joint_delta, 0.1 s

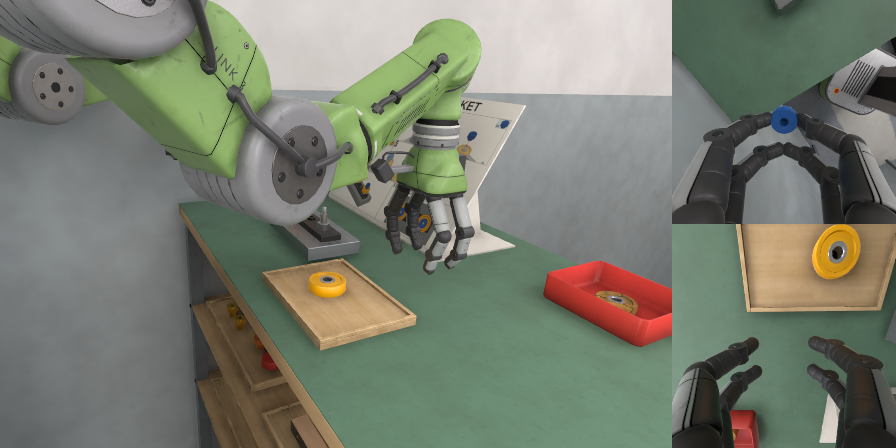R joints 13 -16 50 78 123 144 55, 448 -286 76, 1 -1 -100, 58 82 0, 54, tips 19 -35 146, 18 35 146, -18 35 146, -18 -35 146. L joints 3 6 41 72 105 165 123, 532 217 135, 0 0 -100, -94 -35 0, 22, tips 18 19 146, 18 -19 147, -18 -6 142, -18 6 142. Torso joints 793. Base. Camera -149 -426 323, 86 40 -33, 44 -90 5

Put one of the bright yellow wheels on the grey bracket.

R446457503544487523548501t500501500i500501500m500501500r500500500 L500501499501501500500485t499483493i503523490m500509496r500491496 B500500500
